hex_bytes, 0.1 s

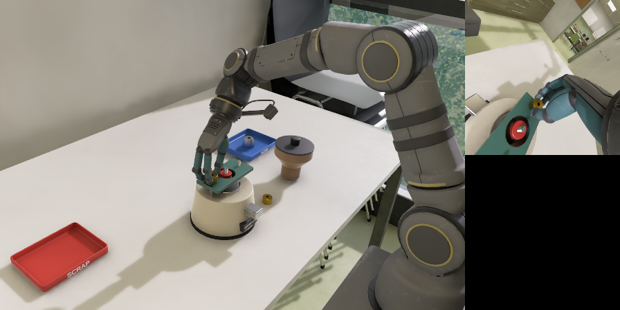R -14 459 712, 0 100 0, -59 0 -81, 15, tips 13 24 104, 21 52 106, 5 51 104. Base. Camera 1334, 3 50 87, 100 -6 0

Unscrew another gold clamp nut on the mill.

8057FF800809803565FF9800800800800800800800800800800800800
